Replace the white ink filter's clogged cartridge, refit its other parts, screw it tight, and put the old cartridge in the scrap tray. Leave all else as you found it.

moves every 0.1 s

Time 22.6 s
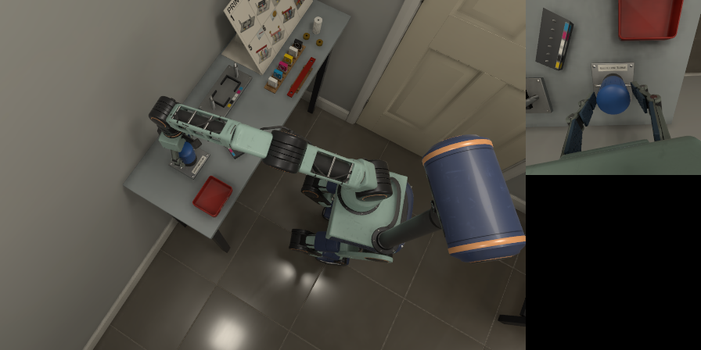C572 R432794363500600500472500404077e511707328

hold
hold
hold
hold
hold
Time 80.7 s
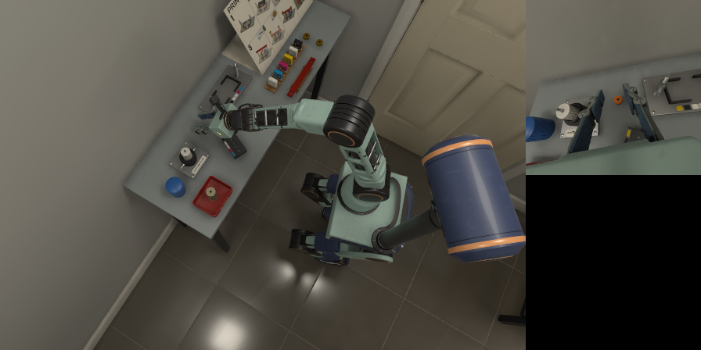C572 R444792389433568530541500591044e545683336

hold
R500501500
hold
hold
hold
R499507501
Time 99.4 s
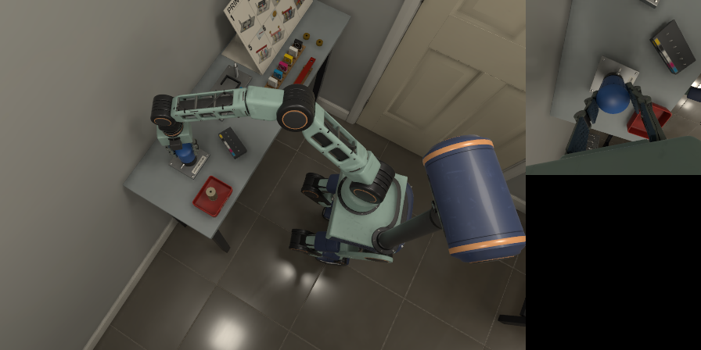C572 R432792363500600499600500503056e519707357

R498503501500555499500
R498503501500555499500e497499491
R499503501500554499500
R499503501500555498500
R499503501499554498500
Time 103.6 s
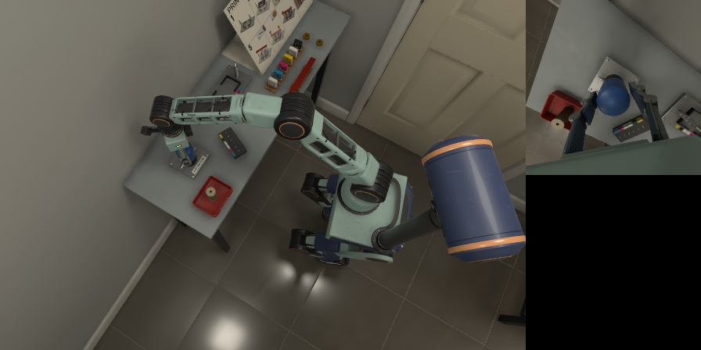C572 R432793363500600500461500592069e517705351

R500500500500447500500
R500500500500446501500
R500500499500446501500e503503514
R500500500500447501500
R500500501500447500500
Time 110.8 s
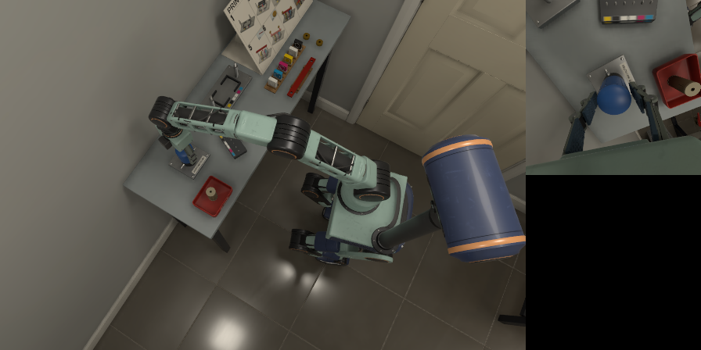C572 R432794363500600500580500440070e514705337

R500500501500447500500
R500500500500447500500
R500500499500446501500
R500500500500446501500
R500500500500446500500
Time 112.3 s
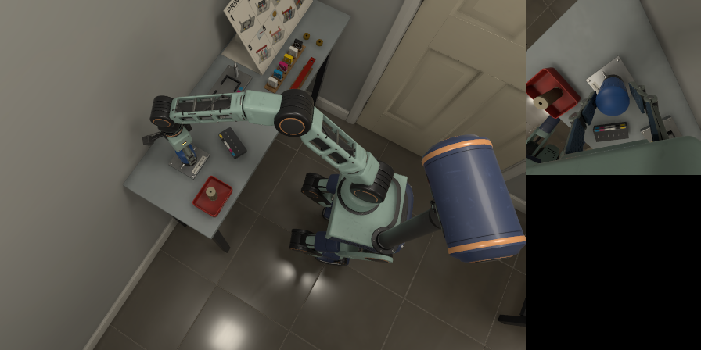C572 R432794363500600500428500570070e518706354

R500500500500446501500
R500500500500446500500
R501500500501447500500
R500499500501446501500
R500500500500447501500
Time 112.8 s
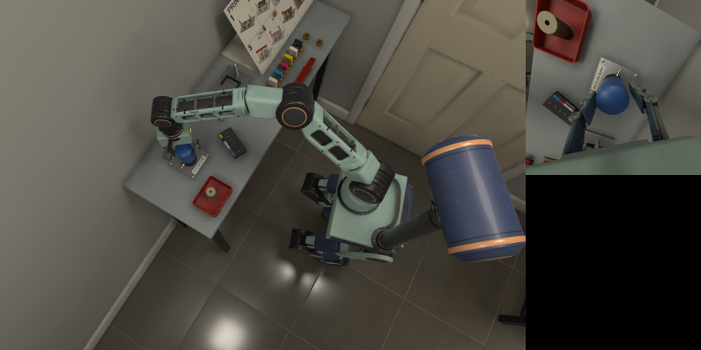C572 R432793363500600500403500476070e519708360

R500500500500447501500
R500500500500446500500
R500500500500447500500
R499500500500450501500
R500500500500465501500
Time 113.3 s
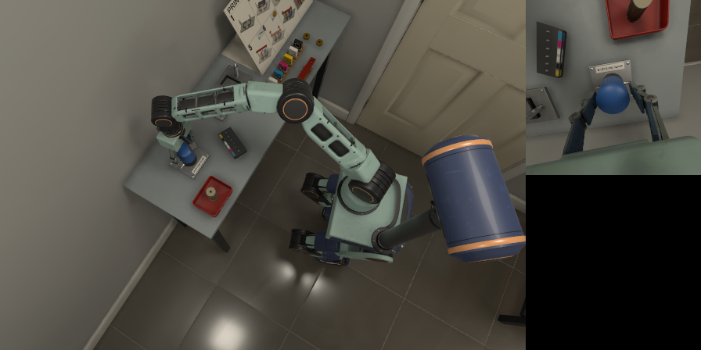C572 R432793363500600500466500406070e519711365

R501500500500482500500
R500500500500493500500
hold
hold
R500501500500500500478
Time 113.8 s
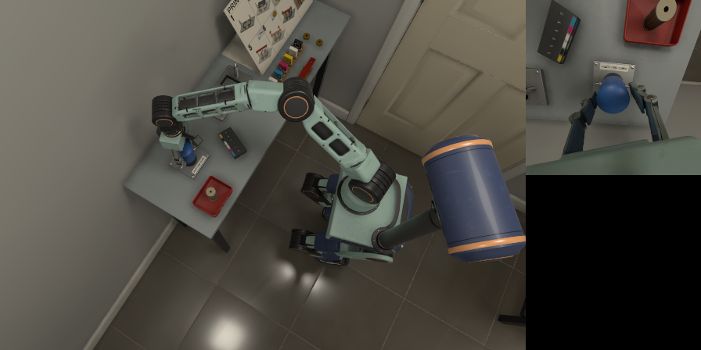C572 R432793363500600500482500402070e519711366

hold
R500500500
hold
hold
hold
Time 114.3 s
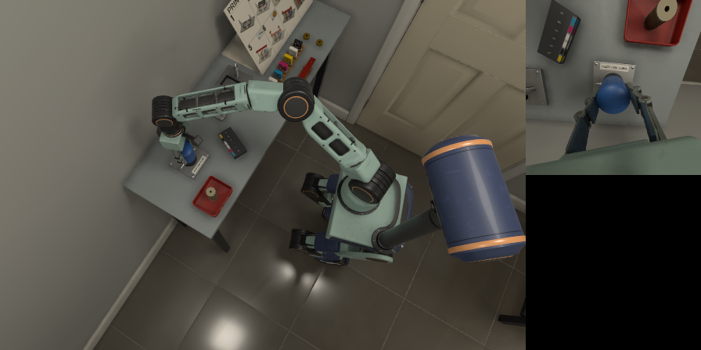C572 R432793363500600500483500402057e519711366

hold
hold
R500500500500512500500
R500500500500526500500
R500500499500539499500
R500500499499549499500e499497494
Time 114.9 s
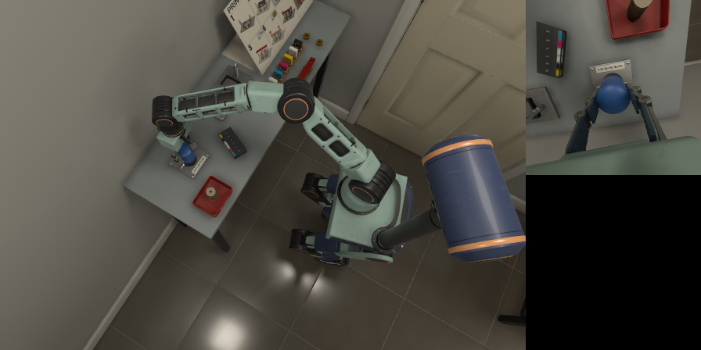C572 R432793363500600500450500413056e519710364

R500500499499553499500
R500500499499554499500
R499501498499554499500
R499501498500555499500
R499501498500555499500
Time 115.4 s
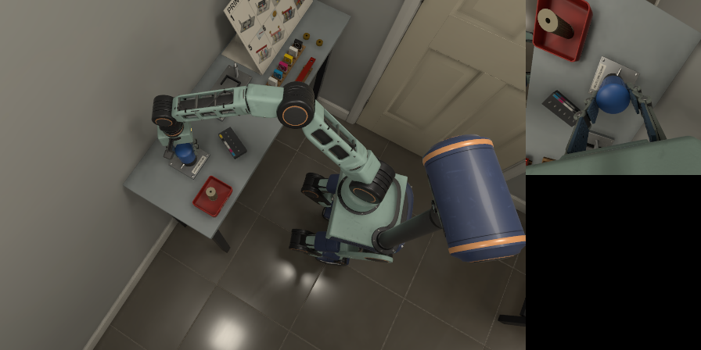C572 R432793363500600500400500496056e519707359

R498501498500555499500
R498501498499555499500
R498501498499554499500
R497501498499554499500
R497501499499555499500
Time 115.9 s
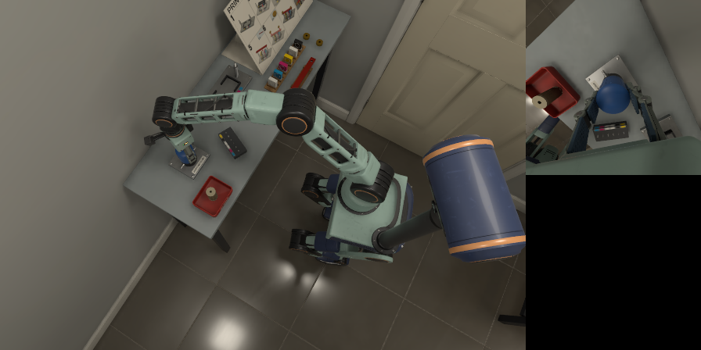C572 R433794363500600501444499583056e518705353

R497501499499555499500
R497502499498554499500
R497502500498554500500
R497502500499554500500
R497502500499555500500
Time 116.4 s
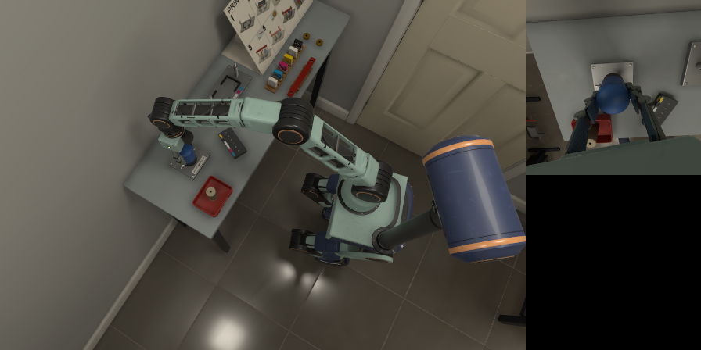C572 R433794363501600501542499591056e516705346

R497502501499555501500
R497502501499554501500
R497502501500555501500e499500494
R497502501500554500500
R498502501500554500500
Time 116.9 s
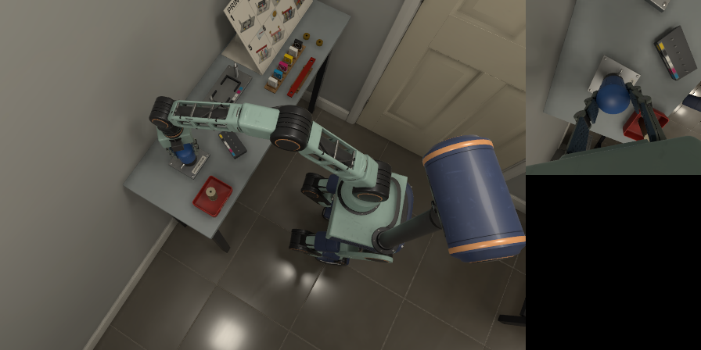C572 R432794363501600499599499512056e515705342

R498502502500554500500
R498503502500554500500
R499503501500555499500
R499503501500554499500
R499503501500548499500
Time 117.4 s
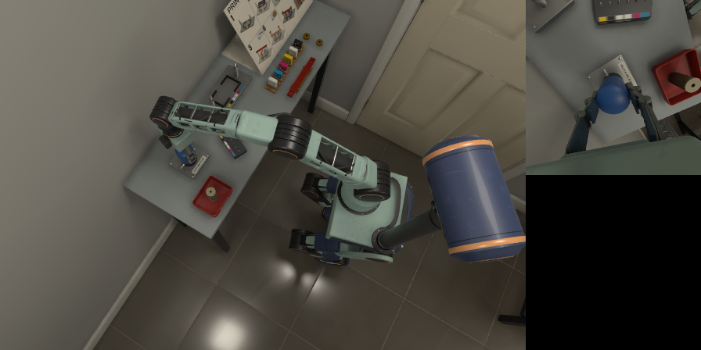C572 R432794363499600500562500422056e514705336

R499503501500541498500
R499503501499536498500
R500503501499530499500
R500503501499525500500
R500503500499521499500
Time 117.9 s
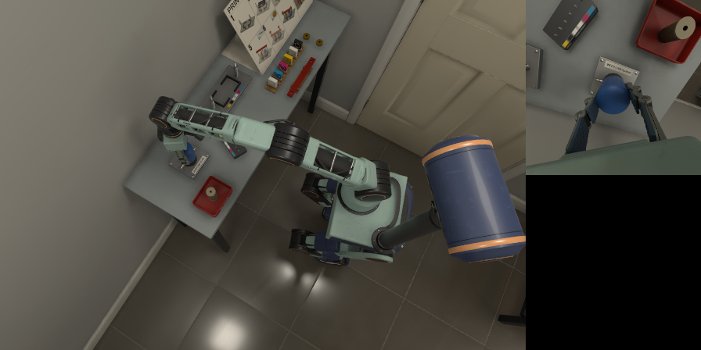C572 R432794363500600500505500400056e513706332

R500503500499517499500
R500503500499514499500
R500503500500510500500
R500503500500508500500
R501502500500507500500
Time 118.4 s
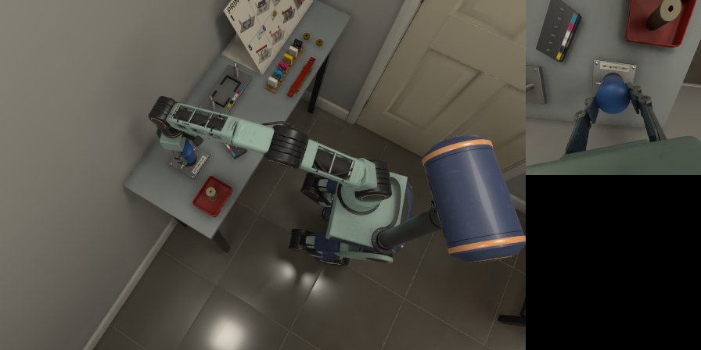C572 R432794363500600500485500401056e512707331

hold
hold
R501502500499503499527
hold
hold
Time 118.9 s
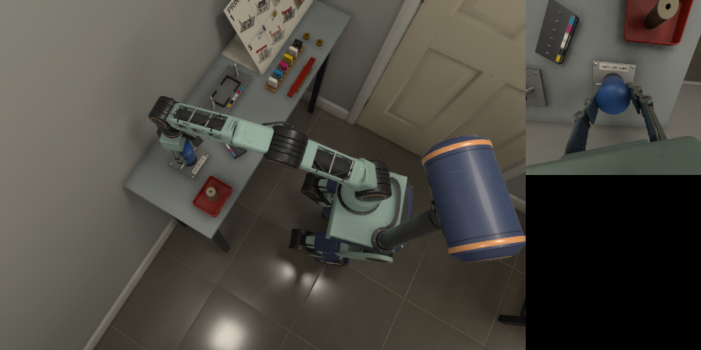C572 R432794363500600500482500402063e512707331

hold
hold
hold
hold
hold
R500490500501500500500
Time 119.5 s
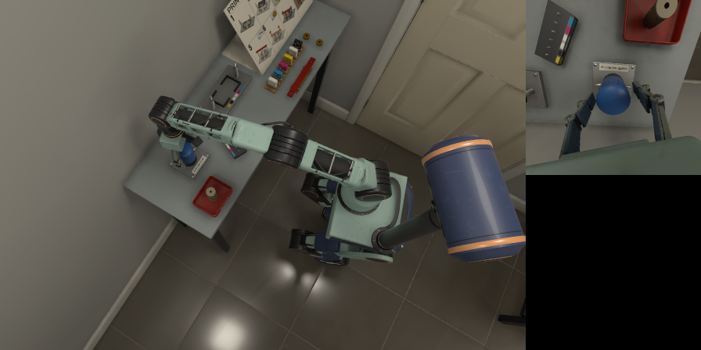C572 R432794363500600499480499402083e512707331

R500478500
R502464499501499502500
R504457499501497503500
R509462498502494507500
R513473497503490511500
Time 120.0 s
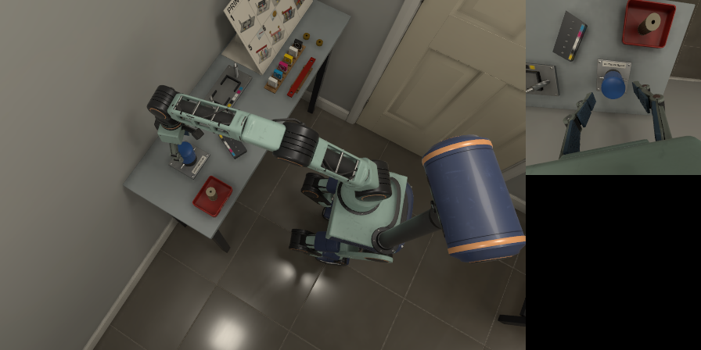C572 R434777363494600502485501401083e520699330

R517482496505488513500
R517487495506488514500
R517490496506489513500
R517490496506489512500
R516491496507490511500
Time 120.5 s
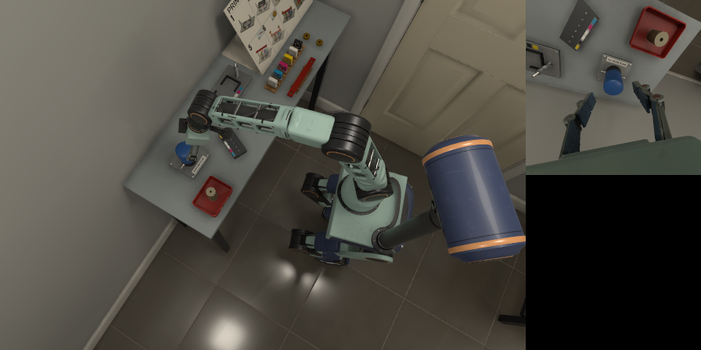C572 R443770361469595508506510401083e545682327

R515492496507491511500
R512493497506492509500
R509495498504493507500
R507496499503496505500
R505497499502498503500
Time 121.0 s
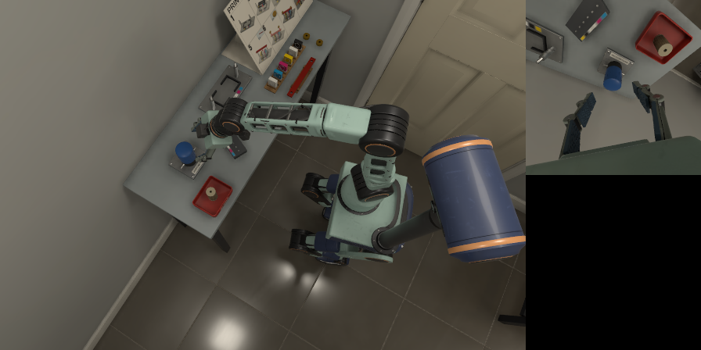C572 R449766359453587511517521404083e562677328

hold
R500500500501499500500
hold
R500500500500500500500
hold
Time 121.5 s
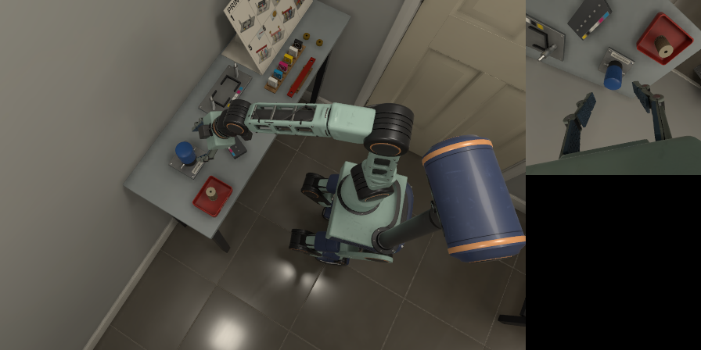C572 R449766359451586512518523404083e564677328

R500500500
hold
hold
hold
hold
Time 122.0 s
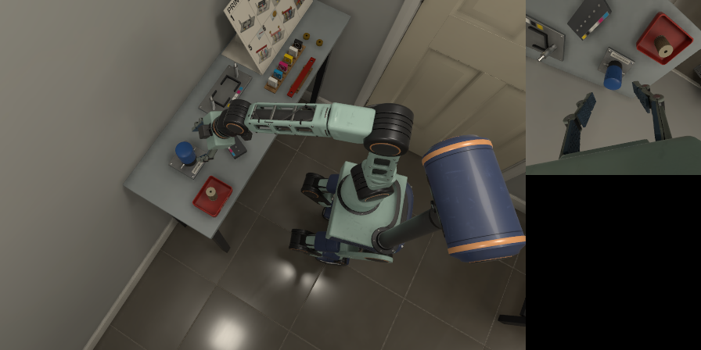C572 R449766359451587512518523404083e564677328

done
